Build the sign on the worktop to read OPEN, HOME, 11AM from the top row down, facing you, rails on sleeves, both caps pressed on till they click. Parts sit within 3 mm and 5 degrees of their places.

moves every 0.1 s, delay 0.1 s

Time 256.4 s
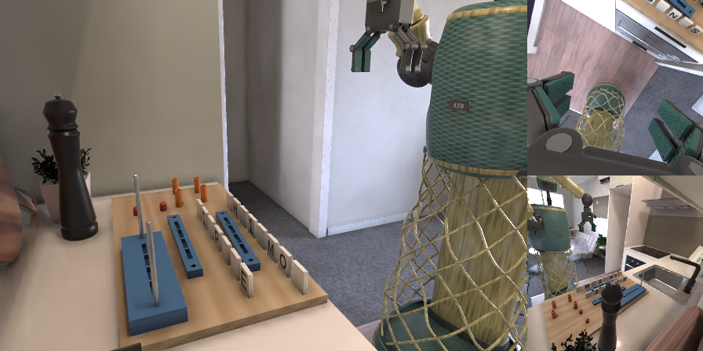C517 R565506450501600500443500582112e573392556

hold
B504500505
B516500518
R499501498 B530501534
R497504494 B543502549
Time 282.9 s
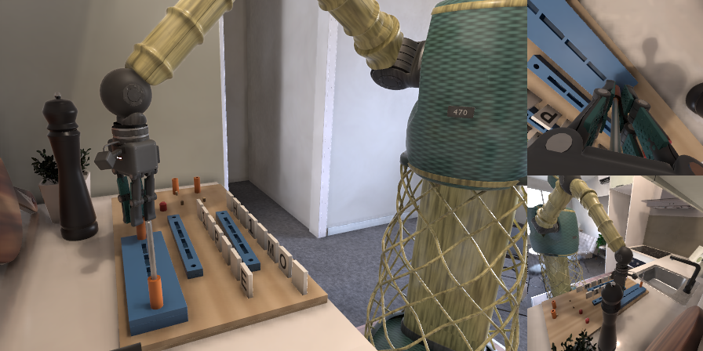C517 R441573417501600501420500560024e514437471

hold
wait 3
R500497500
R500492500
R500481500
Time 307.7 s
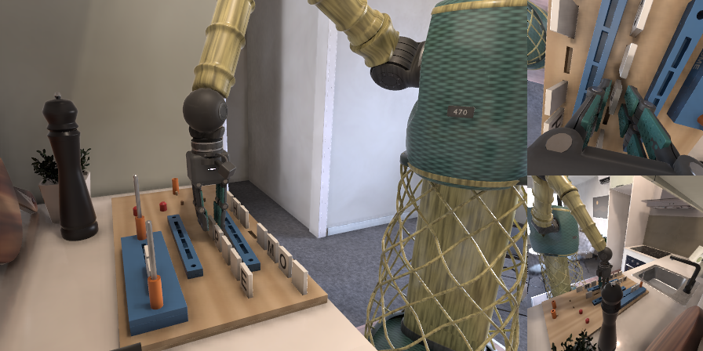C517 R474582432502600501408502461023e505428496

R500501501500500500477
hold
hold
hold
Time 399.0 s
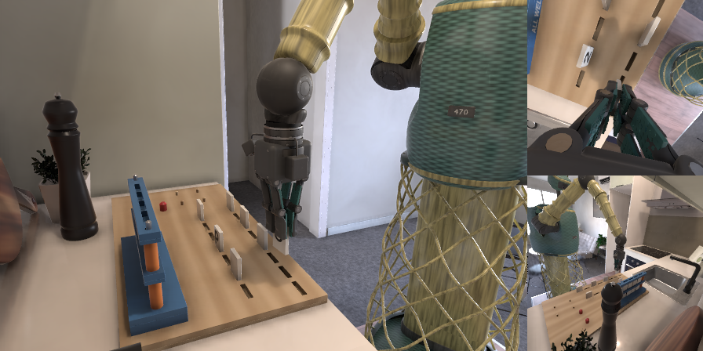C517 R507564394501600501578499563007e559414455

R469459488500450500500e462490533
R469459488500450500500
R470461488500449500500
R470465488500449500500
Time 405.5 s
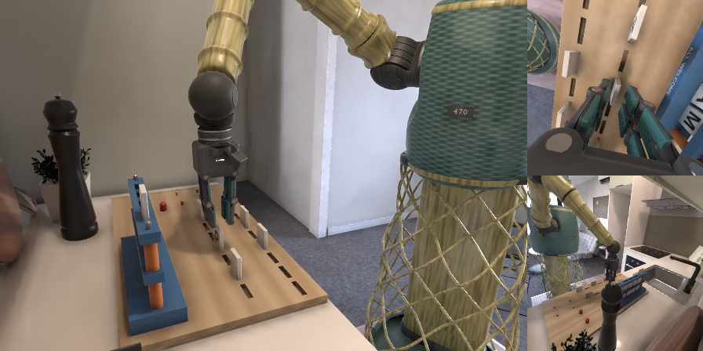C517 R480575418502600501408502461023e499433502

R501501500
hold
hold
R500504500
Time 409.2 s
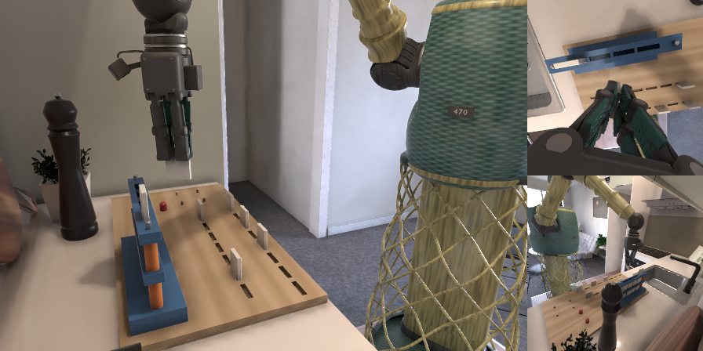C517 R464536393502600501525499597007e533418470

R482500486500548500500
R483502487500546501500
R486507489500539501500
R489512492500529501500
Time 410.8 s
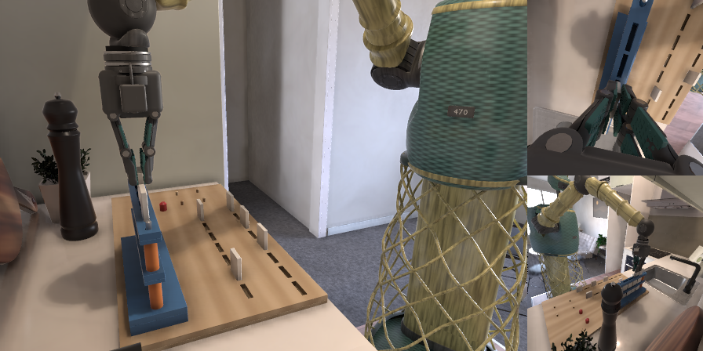C517 R454543386500600500592500539007e537430455

R501506500
R501506500
R501506500
R500503500
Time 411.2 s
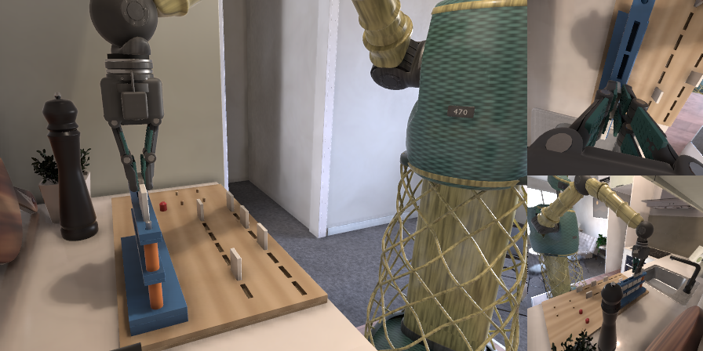C517 R454545386500600500592500539007e536431454

hold
hold
R501501500500500500516
hold
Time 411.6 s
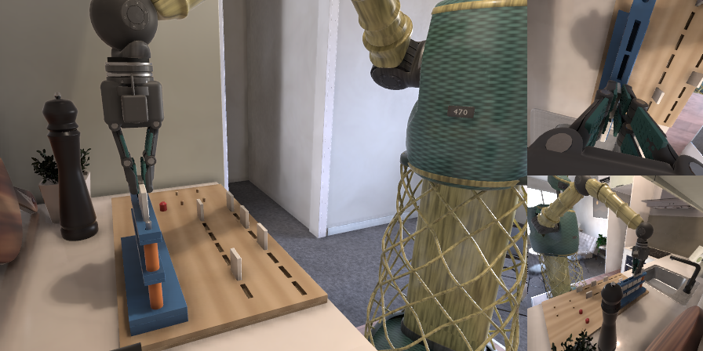C517 R454546386500600500592500539007e536431454

hold
R500500500
R500499500
R500496500
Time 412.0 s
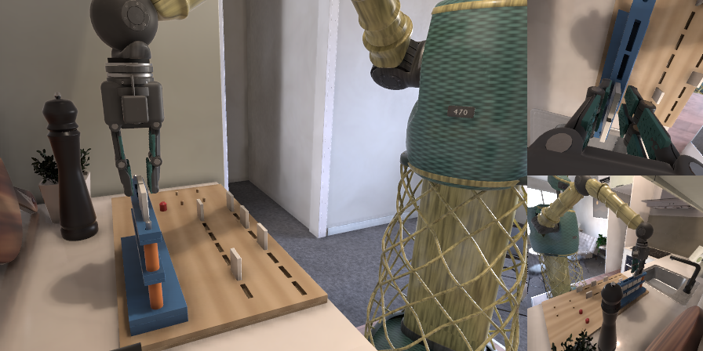C517 R454546386500600500592500539023e536431454

R500492500
R501484501e502492505
R502479504e503487508
R503482514e504483511
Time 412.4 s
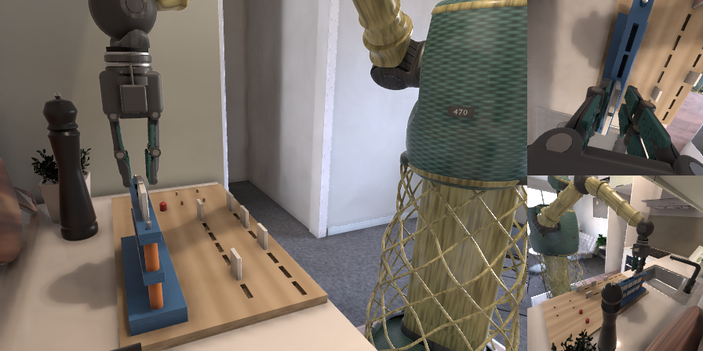C517 R454540386500600500592500539023e537428456

R504491526e505480514
R505499539e504476520
R506506548e502476523
R506517554501500500500e499480523
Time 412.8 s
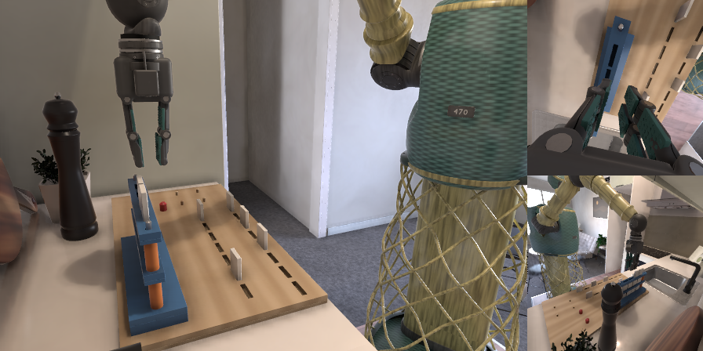C517 R456538402500600499592500539023e539418464

R507526554e495485521
R507534554
R507538554501500499500
R507538554
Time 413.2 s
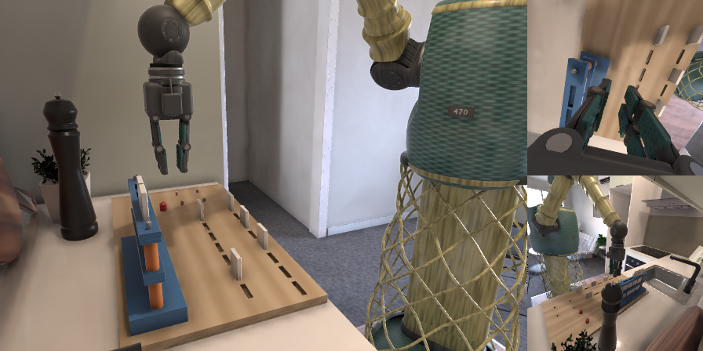C517 R459552425500600500592500539023e535413473

R507538554
R507538553
R507538551
R506534543
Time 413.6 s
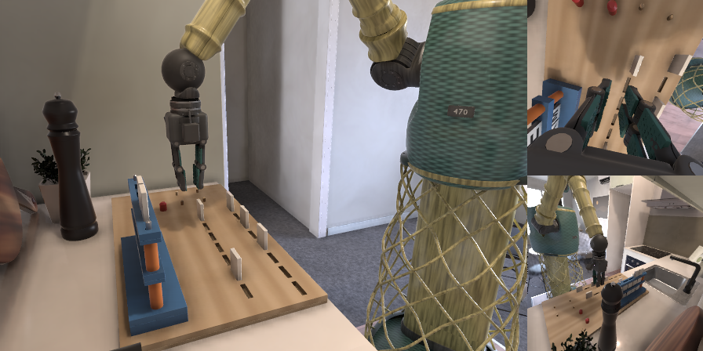C517 R462568448501600500592499539023e527413481

R505528532501500499500
R503518519
R502509508
hold
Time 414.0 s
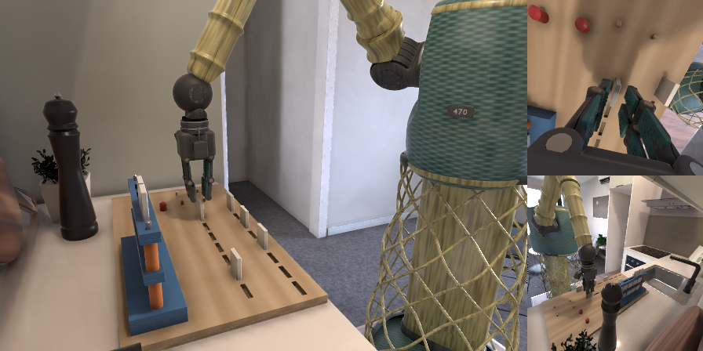C517 R464576457502600501592498539023e522416484

hold
hold
R500501500
hold
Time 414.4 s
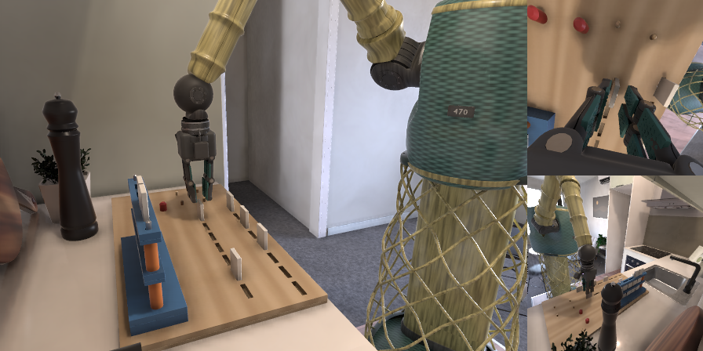C517 R464576457502600501592498539023e522416484

hold
R500504499e497502502
R500508499
R500512500
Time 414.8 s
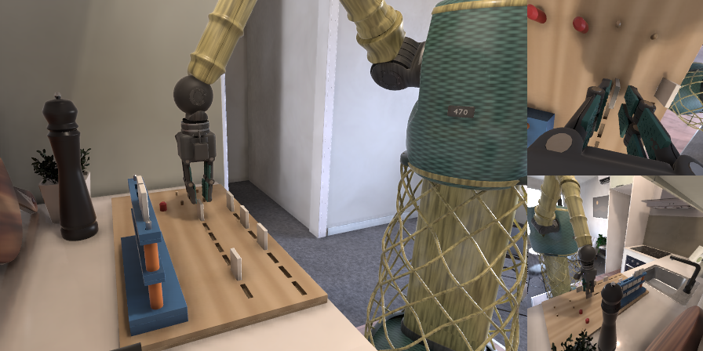C517 R464578457502600501592498539023e521417484

R500514500
R501511500
R501507500
hold
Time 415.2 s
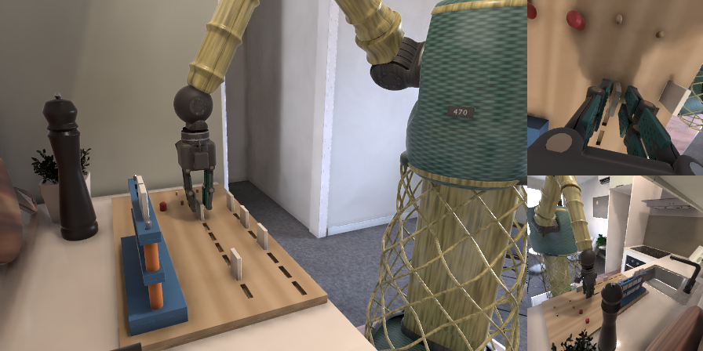C517 R464583457502600501592498539023e519420483

hold
R500500500500500501477
hold
hold
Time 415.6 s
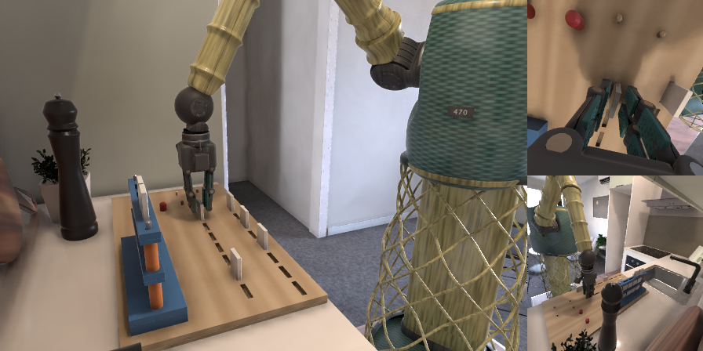C517 R464583457501600501592499539007e519420483

hold
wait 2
R501498500
R501494500
R500484500
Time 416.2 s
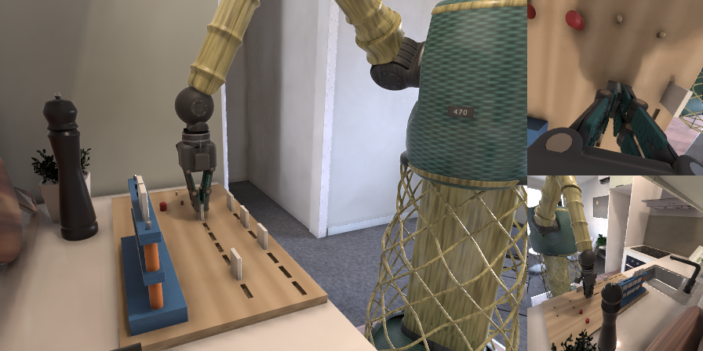C517 R464582457501600501592499539007e520420483

R500474499
R500466498
R501462494
R498460483e518482503
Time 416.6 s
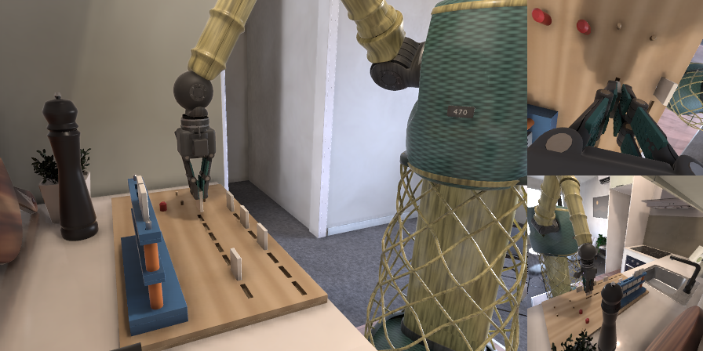C517 R463571457501600501592499539007e527412486

R494461471e517488497
R490462459e517494488
R489462450500500499500e516499482
R489462446e514503480
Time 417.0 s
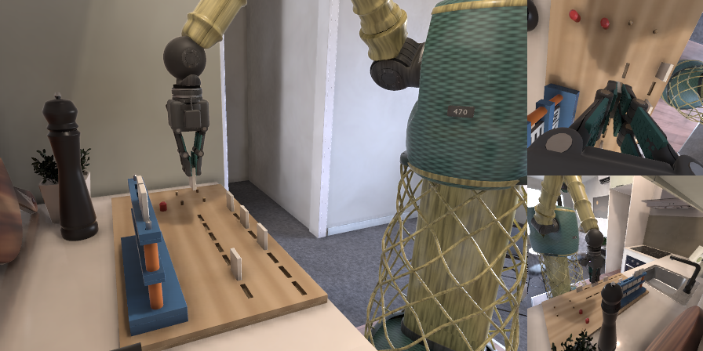C517 R460554443501600501592498539007e534408481

R489463445e511506480
R488468445e507510479
R488476445e502515477
R488486445e498521475
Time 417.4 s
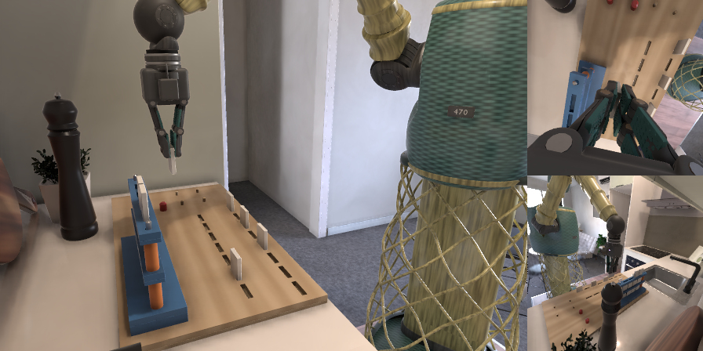C517 R455539419502600501592498539007e537413472

R489497449e494526476
R491505458
R493510469
R496511483
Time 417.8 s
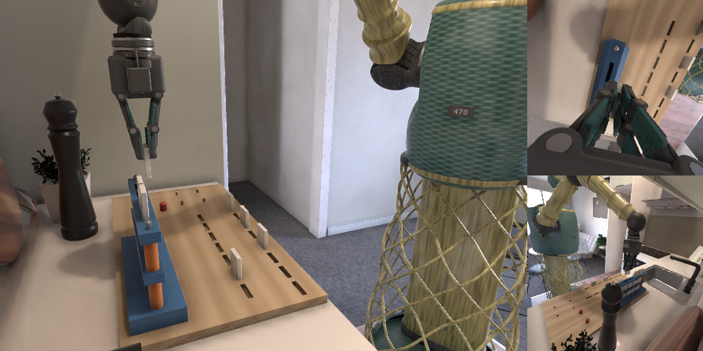C517 R450538399502600502592498539007e534424462

R498509493
R500505499
hold
hold
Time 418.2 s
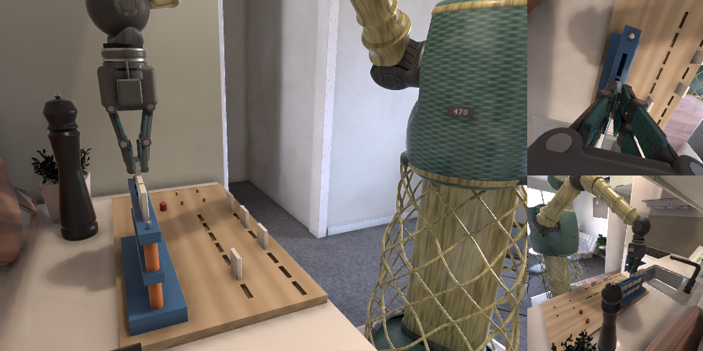C517 R449541396502600501592498539007e534426461

hold
R500501500
R499503500
R499504500500501500500
R500505500
